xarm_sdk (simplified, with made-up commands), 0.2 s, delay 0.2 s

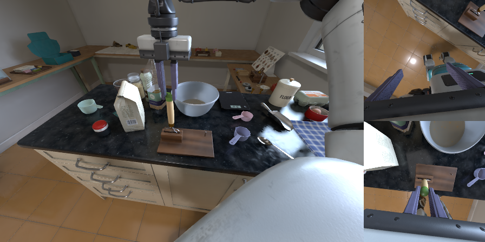R 471 -200 1139, 0 0 -100, -66 -76 0, 25. L 250 174 1312, 0 0 -100, 0 -100 0, 128. Base. Head -32 42. Camera 141 -44 1349, 63 -39 -67, -53 -85 0
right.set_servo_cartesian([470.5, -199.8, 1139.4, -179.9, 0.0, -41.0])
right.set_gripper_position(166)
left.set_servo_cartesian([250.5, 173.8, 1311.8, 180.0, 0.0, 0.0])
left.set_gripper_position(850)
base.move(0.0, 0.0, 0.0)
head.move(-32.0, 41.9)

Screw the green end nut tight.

right.set_servo_cartesian([469.9, -200.8, 1139.4, -179.7, 0.1, -93.9])
right.set_gripper_position(0)
left.set_servo_cartesian([250.4, 173.6, 1311.9, 180.0, 0.0, 0.0])
head.move(-31.9, 41.9)
